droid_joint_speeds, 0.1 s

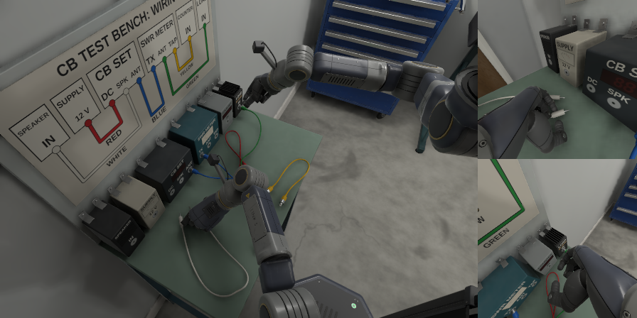R joints 73 66 -86 94 47 -63 107, 568 -356 1020, 45 50 -74, 39 -85 -34, 12, tips 17 28 106, 17 66 108, 6 43 74, -10 40 66, -21 39 60. L joints -31 36 -24 52 -31 -87 134, 553 -24 856, 44 -14 -89, -31 -95 0, 9, tips 18 -30 106, 18 -65 107, 6 -43 74, -10 -40 66, -21 -39 60. Torso joints 670. Base. Camera 270 230 1602, 29 -53 -80, -88 -47 -1

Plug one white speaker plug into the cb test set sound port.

[0.00, 0.00, 0.00, -0.01, 0.00, 0.00, -0.01, 0.87, 0.000, 0.000, 0.000, 0.000, 0.000, 0.000, 0.000, 0.000, 0.000, 0.000, 0.000, 0.000, 0.000, 0.000, 0.000, 0.00, 0.01, 0.00, -0.01, 0.00, 0.00, 0.00, 0.90, -0.003, -0.019, 0.002, 0.003, 0.014, 0.009, 0.000, 0.000, 0.000, 0.000, 0.000, 0.000, 0.000, 0.000, 0.000, -0.001, 0.000, 0.000, 0.00]
